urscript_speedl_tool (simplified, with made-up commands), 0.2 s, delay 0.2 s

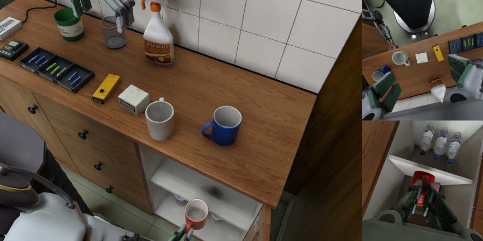R 8 992 288, 47 37 80, -86 1 50, 14. L -181 396 601, 0 100 0, -88 0 48, 112. Camera 1528, 0 79 61, 100 1 0

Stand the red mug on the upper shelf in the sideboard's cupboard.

right: speedl(in_tool([0.010, -0.001, 0.005, 0.06, 0.00, 0.02]), a=5)
right: rq_move(255)
left: speedl(in_tool([0.000, 0.000, 0.000, 0.00, 0.00, 0.00]), a=5)
left: rq_move(0)
